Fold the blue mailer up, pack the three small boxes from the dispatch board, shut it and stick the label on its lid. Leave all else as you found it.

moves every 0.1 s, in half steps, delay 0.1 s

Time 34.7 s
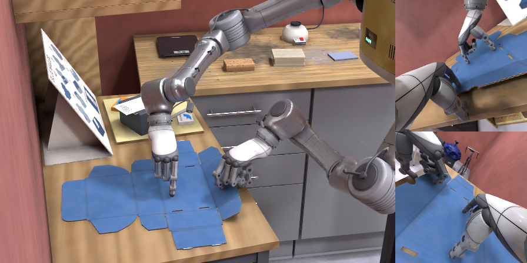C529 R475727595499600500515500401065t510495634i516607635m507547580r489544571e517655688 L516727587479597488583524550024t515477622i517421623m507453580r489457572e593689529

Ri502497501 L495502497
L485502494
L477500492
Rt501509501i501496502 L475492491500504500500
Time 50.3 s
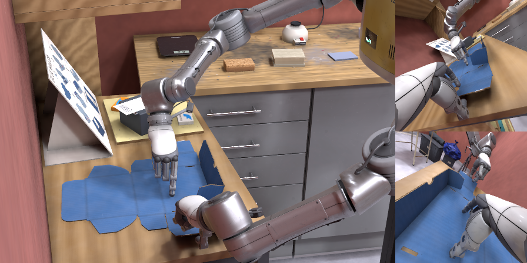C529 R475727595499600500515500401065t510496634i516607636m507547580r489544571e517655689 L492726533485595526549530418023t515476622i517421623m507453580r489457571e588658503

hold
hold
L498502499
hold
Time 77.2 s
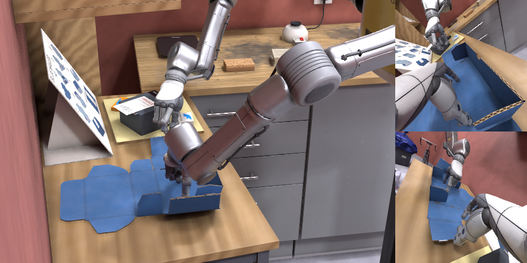C529 R473720648492597478468476408017t516530621i517579623m507547580r489544571e526629740 L484727583499600500523501403063t510503634i516395636m507453573r489456565e550625533

R497542501t499493501 Lm500500502r500500501
R498534495 Lt500492501i501507501m500500501
R498518495 Lt500488501i501510501m500500498r500499499
Lt500489501m500500497r500499497
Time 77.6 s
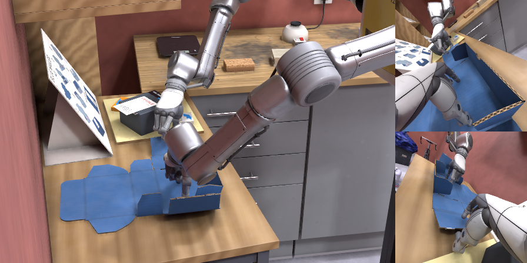C529 R473727648492597478468476408023t515523622i517579623m507547580r489544571e526634739 L484727583499600501523501403063t510504634i516396636m507453574r489456566e550625533

Lt500490501i500508501m500500497
Lt500492501i500506501m500499497r500499497
Lt500494501i500504501m500499499r500500499
Lt500495501i500503501m500500501r500500501
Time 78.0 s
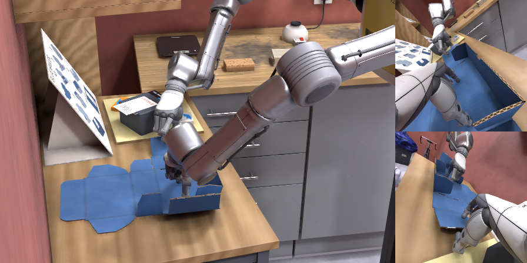C529 R472727648492597478468476408024t515523622i517579623m507547580r489544571e526634739 L484727583499600501523501403064t510504633i516396635m507452570r489454562e550625533

R499502497 Lt500496501i501502501m500501503r500501503
R500502496 Lm500501504r500501504
Li501501500m500500504
Li500502500m500500503r500501503
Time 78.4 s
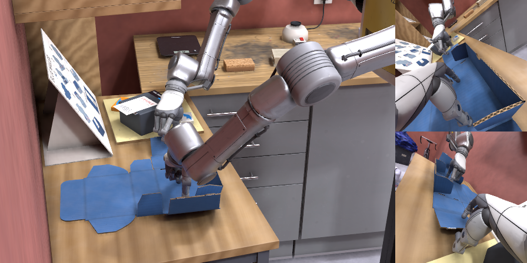C529 R473727648492597478468476408024t515523622i517579623m507547580r489544571e526635739 L484727583499600501523501403064t510504634i516396635m507453575r489456566e550625533

Lt500494501i500504501m500500501r500500501
Lt500496501i500502501m500500499
R500504491
R503508481 Lm500500501
R504508472 Lt500491501i501507501m499500500r500500499
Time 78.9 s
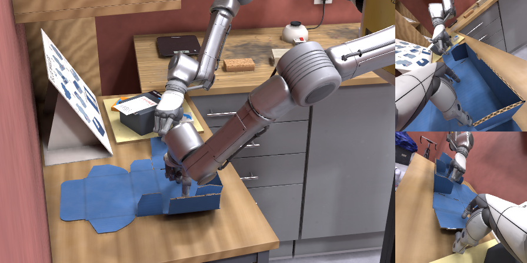C529 R473728646492597478468476408024t515523622i517579623m507547580r489544571e526636738 L484727583499600501523501403063t510504634i516396636m507453575r489456567e550625533

R504504468 Lt500486501i501512501m500500497r500499497
R504496468 Lt500484501i501514501
R505486471 Lt501486502i501512502m500500497r500499497
R505470469497496501500 Lt500489501i500509501m500500497r500499497
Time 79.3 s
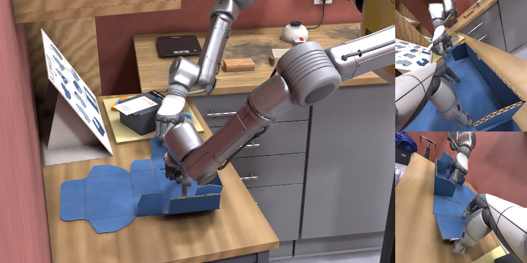C529 R474727641492597478468477408027t515519622i517579623m507547580r489544571e525637736 L484727584499600501523501403063t510504634i516396635m507453572r489455564e550625533

R505458466498490499500t501505500 Lt500492501i500505501
R503452465500484500500t501506500 Lt500494501i500503501m500499499r500500499
R504448463500480500500 Lt500495501i500502501m500500501r500501502
R504448459500474500500 Lt500496501m500500503r500501503
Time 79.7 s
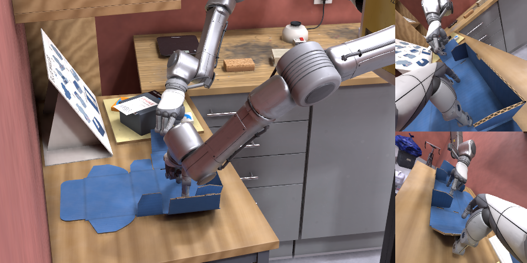C529 R475717634494597476478475406025t515522622i517579623m507547580r489544571e520625731 L484727583499600501523501403063t510503634i516396636m507452570r489454562e550625533

R505450453501472498500t501503500 Li501502500m500501504r500501504
R504456446501470498500 Li501503500m500500504
R506464439501468498500 Lt500494501i501504501m500500502
R505474437501470498500t501506499 Lt500495501i500503501
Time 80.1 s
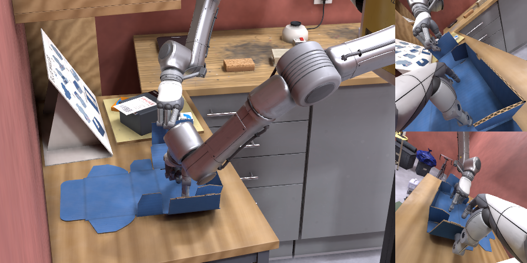C529 R477708625499597475497475403027t515519623i517579623m507547580r489544572e513611716 L484727584499600500523501403063t510504634i516396635m507453575r489455566e550625533

R505482437501476498500t501508499r500499500 Lt500496501i500502501
R506492442501482498500
R505496453500488500500t501508499 Lt500495501i501504501
R500498479498492499500t502509499 Lt500491501i501508501m500500499r500500499
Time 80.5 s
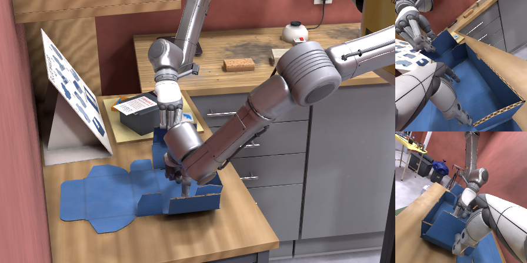C529 R479703612503597477513477404027t515520622i517579623m507548581r489543572e509607702 L484727583499600500523500403062t510503634i516396636m507453575r489455566e550625533

R492494514 Lt500487501i501512501m500500497r500499497
R489482537498500499500t502509499m500498499 Lt500487501m500500497
R489470546 Lt500489501i501511502m500500497r500499497
R490460544 Lt500492501i500508502m500500497r500499497
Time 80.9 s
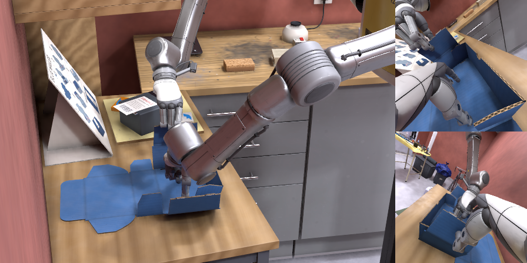C529 R478700616503597476514476404019t516528621i517579623m507547580r489543572e511603707 L484727583499600500523500403063t510503634i516396635m507453572r489454563e550625533

R491456538t500500501m500501500 Lt500494501i500505501m500499498r500500499
R477468526501504498500t500498500 Lt500495501i500504501m500499500r500501501
R459490512501512498500t499495500 Lt500495501m500500502r500501503
R437508502500518500500t499495500 Li501503501m500501503
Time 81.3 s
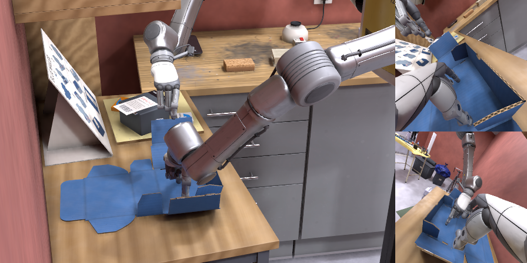C529 R473693624502597476510476403020t516527622i517579623m507547580r489543572e512598710 L484727583499600500523500403063t510503634i516396636m507452570r489455563e550625533

R421522503500524500500 Li501504501r500501502
R415538502500530500500 Lt500492501i501507501
R416556500500532500500t500499500e489560474 Lt500490501i501509501m500499498r500499498
R432576500499526502500e488574471 Lt500490501r500499497
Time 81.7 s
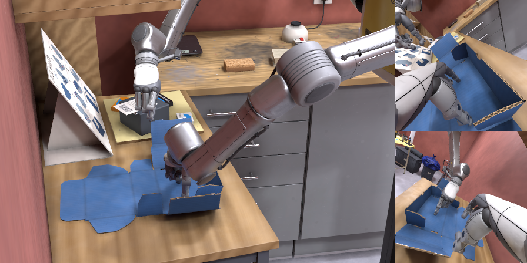C529 R458699624499597476493476403023t515524622i517579623m507547580r489543572e510608705 L484727583499600500523500403062t510503634i516396636m507453572r489456565e550625533

R457590499496514503500 Lt500492501i500508501m500500497
R478590502496506503500 Lt500493501i500505501m500500498
R492582502496504503500 Lt500495501i500504501m500500501r500500501
R499568497 Lt500496501i500503501m500500503r500500502
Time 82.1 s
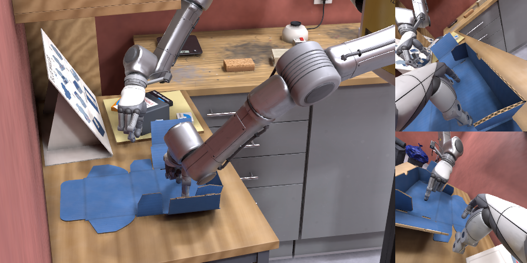C529 R450718625496596474484473405024t515523622i517579623m507547580r489543572e510625701 L484727583499600500523501403063t510503634i516396635m507452570r489455562e550624533

R501554494 Lt500497500i500502500m500501504r500501503
R501542494499500502500 Lm500501504r500501503
R501536494 Lt500496501i501503501
R500524496 Lt500496501i501502501
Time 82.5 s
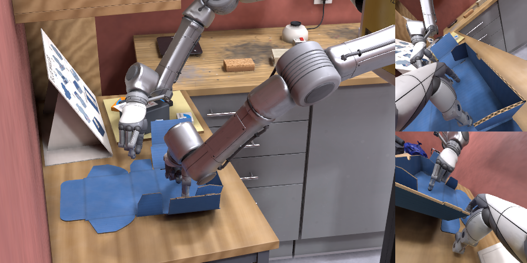C529 R450728623496596473484472405024t515523622i517579623m507547580r489543572e511634698 L484727583499600500523500403063t510503634i516396635m507453575r489456566e550625533

Lt500497501r500500501
R498502499 Lt500498500i500501500m500500501r500500502
Rt500499501 Lm500500502
Lr500501502
R498502495 Lm500500502
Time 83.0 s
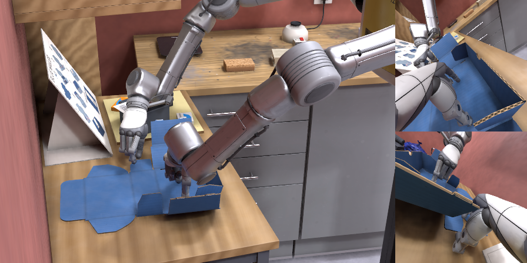C529 R450729623496596473484473405024t515523622i517579623m507547580r489543572e511635698 L484727583499600500523500403063t510503634i516395635m507453576r489456568e550625533

R497504489 Li500500501r500500501
R497504485 Lr500500501
R499506486 Lt500499500m500500501
R501506485
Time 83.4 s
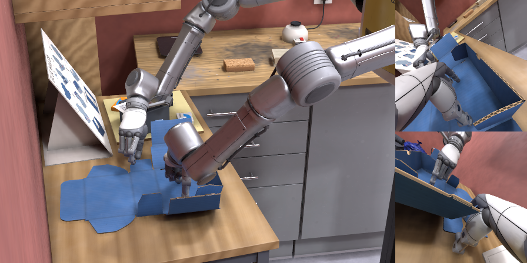C529 R450729621495596473484473405025t515522622i517579623m507547580r489543572e511635696 L484727583499600500523501403062t510503633i516396636m507453578r489456569e550625533

R504506484 Lt500498501i501501500
R503504486
R504500488t501505500
R503498490t501507500 Lt500495501i501503501m500500499
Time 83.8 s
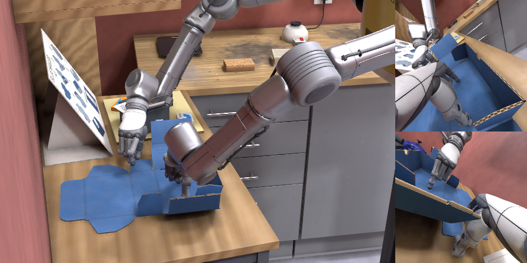C529 R450728620495596474484473405030t514517623i517579623m507547580r489543572e510635695 L484727584499600501523501403063t510504634i516396636m507453578r489456569e550625533

R502494492t501508500 Lt500492501i500506501m500500497r500499497
R503490490t502510499 Lt500490501i500508501r500500497
R503486490t502511499 Lt501487501i501511501m500500497r500500497
R504482488t502513498 Lt501488501i501510501m500500497r500499497
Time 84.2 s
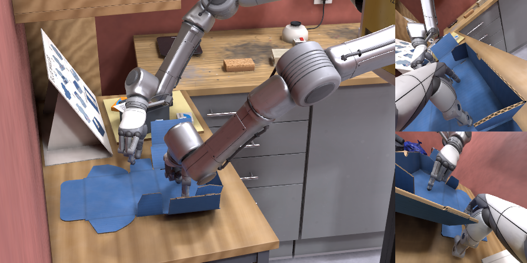C529 R450726620495596473485473405030t514516623i517579623m507547580r489543572e510633696 L484727584499600501523501403063t510504634i516397636m507453576r489456567e550625533

R504478484t502514498 Lt500489501i501508501m500500497r500499497
R505476478t503515497 Lt500492501i500505501m500500497r500499497
R507474470t503516497 Lt500494501i500503501m500499497r500499498
R509474462t503517497 Lt500495501i500502501m500499499r501500500
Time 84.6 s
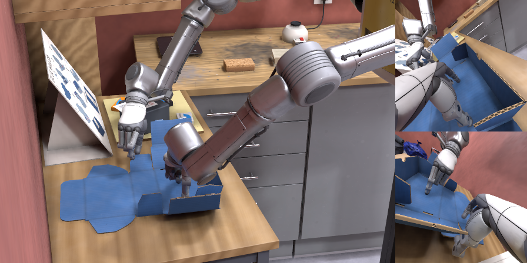C529 R450721618495596474484473405030t514517623i517579623m507547580r489543572e509628697 L484727584499600501523501403063t510504633i516397636m507453572r489455563e550625533

R511478451t503517497 Lt500496501i501501500m500500502r500501502
R510488448t502513498 Lm500500504r500501503
R509496446t501507500 Lt500497501i501500500m500500504r500501504
R509502450t500501501 Lm500500503
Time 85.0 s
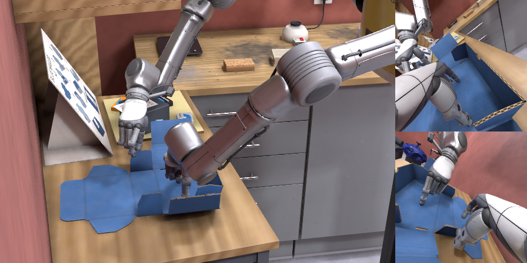C529 R452716607496596473485473405014t517533620i517579623m507547580r489543572e509626692 L484727583499600500523500403063t510503634i516395635m507453574r489456566e550625533

R512514457t500498501e499516468 Lm500500503r500500503
R511526458t499496501e502524462 Lt500499500r500500502
R505532462t499494501
R499534468t499493501 Lt500498500i500502501
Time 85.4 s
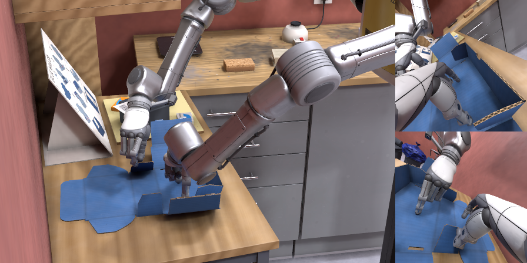C529 R454721599496596473484473405017t516530621i517579623m507547580r489543572e509630685 L484727583499600500523500403063t510503634i516395635m507453577r489456569e550624533

R497534476t499494501
R500532484t499495501 Li500501500
R499528490t499496501
R498518495t499496501 Li501502500
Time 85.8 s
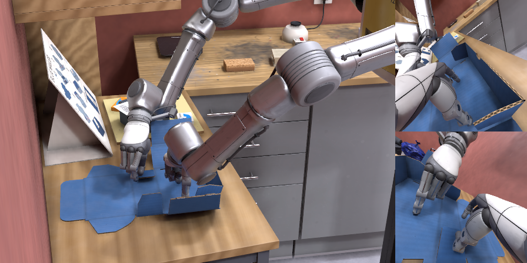C529 R454726595496596473484473405023t515524622i517579623m507547580r489543572e511636680 L484727583499600500523500403063t510503634i516395635m507453577r489456569e550624533

hold
Li501501501
Lt500498501
Rt499496503 Lt500499500
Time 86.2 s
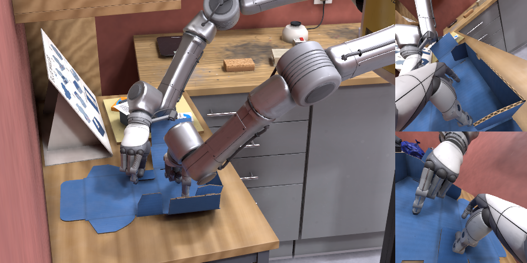C529 R454727594496596473484473405023t515524621i517579623m507547580r489543572e511636679 L484727583499600500523500403063t510503634i516395635m507453577r489456569e550625533

Lt500498500
Lt500496501i501504501
R500506504503498504500t499496503 Lt500494501i501505501m500500498r500500498
R501496510508492507500 Lt500495501i501504501m500500497r500500497
R500484516510490507500t499495503 Lt500494501i501505501m500500497
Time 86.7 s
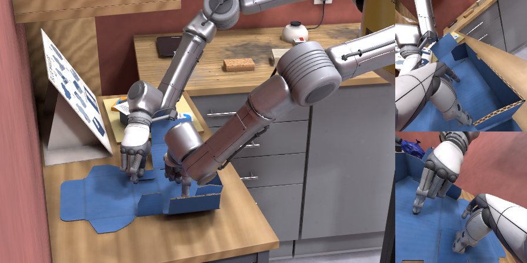C529 R454726595494597476487476404024t515523623i517579623m507547580r489543572e510634680 L484727583499600500523500403063t510503634i516395636m507452576r489456567e550625533

R499476518511488508500i500499500 Lt500493501i500506501m500500497r500499498
R500474521513488509500t500500501 Lt500493501m500500497r500499498
R501472519513488509500t499496500 Lt500493501r500499498
R502480526513486509500t500501498i500498500 Lt500493501
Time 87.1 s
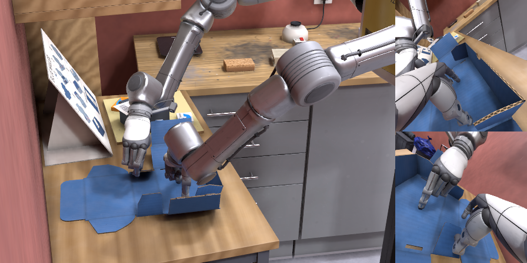C529 R454721599489598483496483402027t514520625i517578623m507547580r489543572e508625682 L484727583499600500523500403063t510503634i516395636m507452572r489455565e550624533

R502490533514484512500t501503497i500497500
R505496541514484512500t501508498i500496500
R503494545514484512500t500500499i500499500 Lt500494501
R504498539512486511500t500506499i501492498m500500499r500501498 Lt500494501i501505501
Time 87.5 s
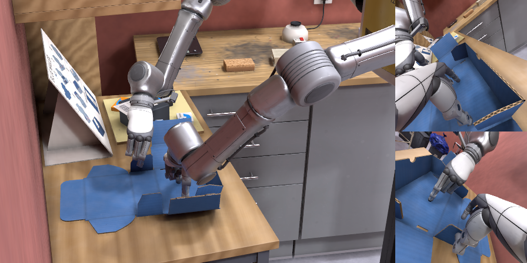C529 R455719609480598492510494401021t515523622i517574623m507547580r489543572e508617686 L484727583499600500523500403063t510503634i516396636m507452572r489455564e550624533

R502502526510490507500t500502500i500498500m500500501r500501500 Lt500494501
R501508514505494503500t501505500i500496501m500500501 Lt500494501
R500510504t501504500i500498501r500500501
Rt501505500
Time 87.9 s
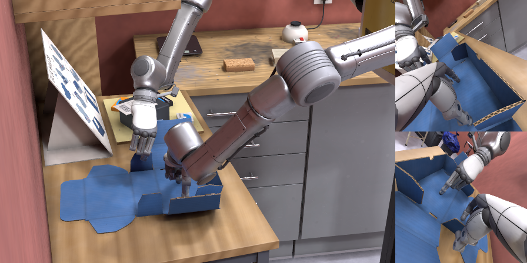C529 R456719613476597495515499401016t516527622i518571624m507547580r489544571e508616687 L484727583499600500523500403063t510503634i516396636m507452572r489455564e550624533

R498504499500500500500t501504500
Ri500497499
Rt500507498i501491497m500500497r500500498
Rt500501500i500499500m499500500r500499500
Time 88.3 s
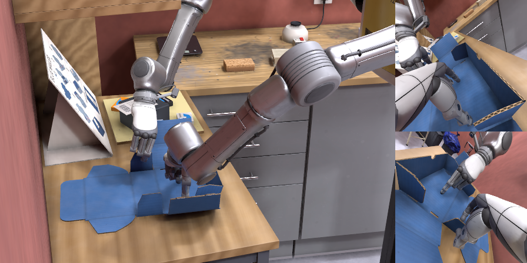C529 R456720612476597495516499401009t517532622i518567623m507547580r489544571e508616687 L484727583499600500523501403063t510503634i516396636m507452572r489455564e550624533

Rt500503500i500498501m500500501
Rt500503501i500498502r500500501
hold
Rt501504501i501495500
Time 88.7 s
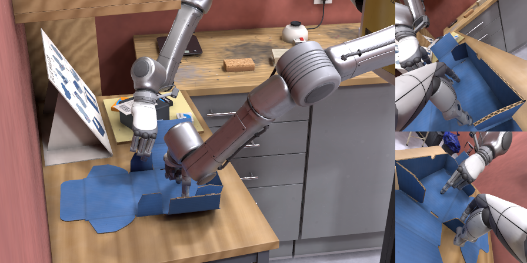C529 R456719612476597495516499401002t517537622i519563624m507547580r489543571e508616687 L484727583499600500523500403063t510503634i516396636m507452572r489455564e550624533

Rt501504501i501494500
Rt501505500
Rt501506500i500495500
Rt500503499i500498499
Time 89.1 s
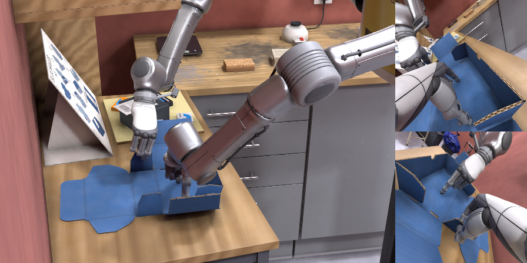C529 R456719612476597495516499401000t518541623i520558625m507547580r489544571e508616687 L484727583499600500523500403063t510503634i516396636m507452572r489455564e550624533

Rt501510496i502490494m500500498r500500498
Rt502517492i504483489m500500496r500500497
Rt502521489i504480486r500500497
Rt502520490i504481487m500500497r500500497
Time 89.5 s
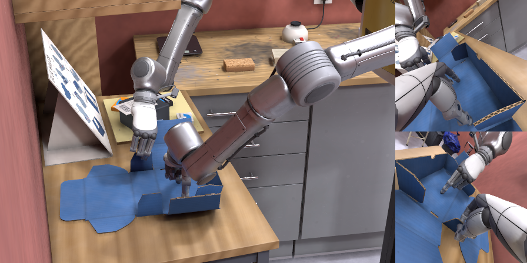C529 R455720612476597495515499401000t518543622i520556623m507547577r489544568e508616687 L484727583499600500523501403063t510503634i516396636m507452572r489455564e550624533

Rt502521490i504480487m500500497r500500497
Rt502521490m500500497r500500497
Rt502521490m500500497r500501497
Rt502520490m500500497r500501497
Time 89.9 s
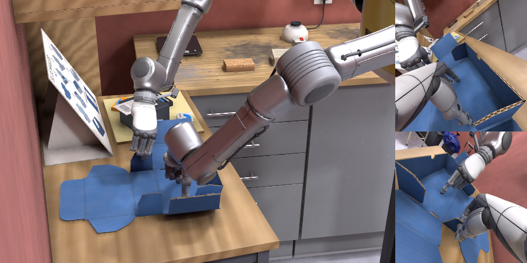C529 R455720612476597495515499401000t518543622i520556624m507547573r489544565e508616687 L484727583499600500523501403063t510503634i516396636m507452572r489455564e550624533

Rt502520490m500500497r500501497
Rt502520490m500500497r500501497
Rt502520490m500500497
R499500502t502520490m500501498r500501498
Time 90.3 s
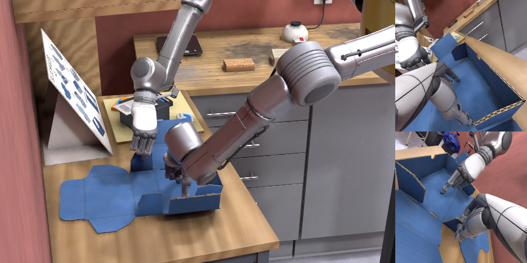C529 R455720612476597495515499401000t518543622i520556624m507547569r489546561e508616687 L484727583499600500523501403063t510503634i516396636m507452572r489455564e550624533

Rt502520490m500501498r500501499
Rt502520490
Rt502520490
Rt502520490
Rt502520490
Rt502520490
R502500501t502520490
R512498504500500504500t502520490
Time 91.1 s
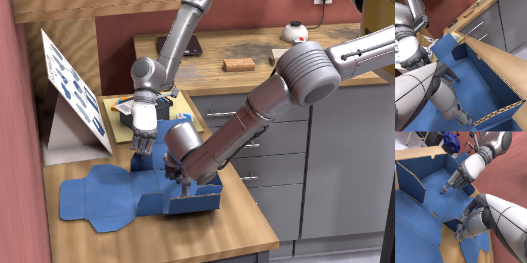C529 R456720613476597495515499401000t518543622i520556624m507548567r489546560e508616688 L484727583499600500523500403063t510503634i516396636m507452572r489455564e550624533

R520494504497500510500t502520490
R527494505495500509500t502520490
R528498506495498509500t502520490
R529502505495498509500t502520490
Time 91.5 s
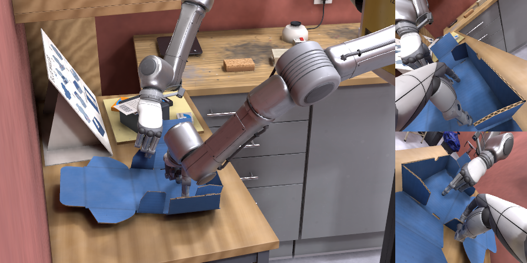C529 R459718614470595493515498401000t518543622i520556624m507548567r489546560e509617698 L484727583499600500523501403063t510503634i516396636m507452572r489455564e550624533

R532504504495498509500t502520490
R532510504495498509500t502520490
R531514506495498509500t502520490
R529518505495498509500t502520490
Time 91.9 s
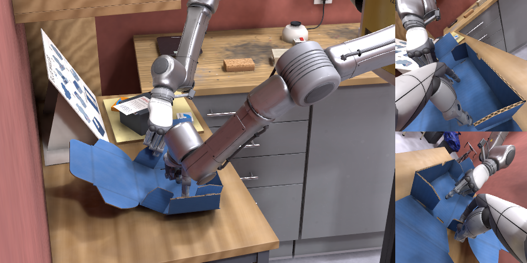C529 R464718614463592490516495401000t518543622i520556624m507548567r489546560e511623708 L484727583499600500523501403063t510503634i516396636m507452572r489455564e550624533

R529520505495500509500t502520491
R528522504494500511500t502520491
R525524504494498511500t502520491
R525526504495498509500t502520491
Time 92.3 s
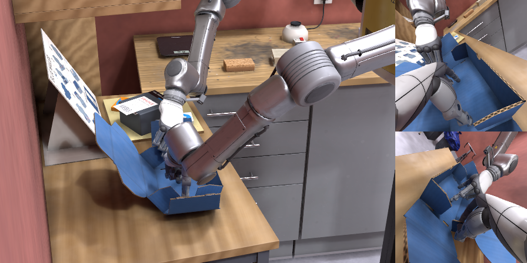C529 R469720615455588486516493402000t518543622i520556624m507548567r489546560e515634716 L484727583499600500523500403063t510503634i516396636m507452572r489455564e550625533

R523526503495498509500t502520491
R520526502495498509500t502520491
R515524501495498509500t502520490
R511518501t502520490
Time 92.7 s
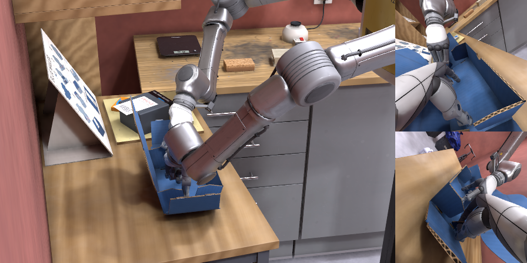C529 R473724616449584483518491402000t518543622i520556624m507548567r489546560e520645722 L484727583499600500523501403063t510503634i516396636m507452572r489455564e550625533

Rt502520491
Rt502520491
R502506496501500498500t502520491
Rt502520490
